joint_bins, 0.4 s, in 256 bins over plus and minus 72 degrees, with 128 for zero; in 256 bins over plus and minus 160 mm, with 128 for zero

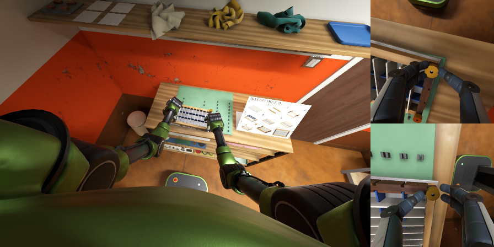R joints -16 10 75 -6 -50 -170, 556 -94 884, -8 -1 -100, -99 -14 9, 31, tips 0 -25 145, 12 23 146, -12 24 147. L joints -7 21 60 -34 -89 -74, 572 214 882, 1 -9 -100, -10 99 -9, 16, tips 0 18 145, 12 -14 146, -12 -15 146. Torso joints 803. Base. Camera 97 12 1789, 45 8 -89, 18 -98 0

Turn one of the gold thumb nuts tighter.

128 128 128 128 128 128 63 128 128 128 128 128 128 128 128 128 128 120 139 126 151 89 1 128 128 128 128 128 128 128 128 128 128 128 128 128
